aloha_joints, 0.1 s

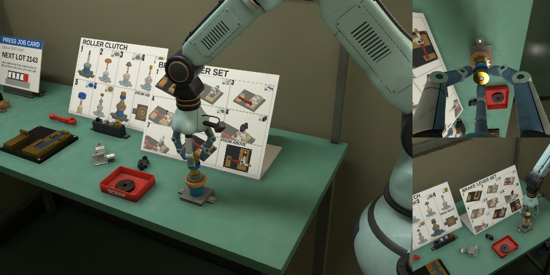R joints -15 30 98 -2 46 -46, 495 138 129, 1 0 -100, 45 89 1, 36, tips 0 -26 147, 23 13 147, -23 13 147. Torso joints 306. Base. Camera -124 800 714, 56 -65 -50, -78 -62 -7
[-0.268, 0.521, 1.711, -0.034, 0.807, -0.809, 0.25, 0.000, -0.026, 0.147, 0.023, 0.013, 0.147, -0.023, 0.013, 0.147, 0.306, 0.000, 0.000, 0.000]

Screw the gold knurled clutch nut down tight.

[-0.268, 0.524, 1.706, -0.033, 0.814, -1.263, 0.25, 0.000, -0.026, 0.147, 0.022, 0.013, 0.147, -0.023, 0.013, 0.146, 0.306, 0.000, 0.000, 0.000]
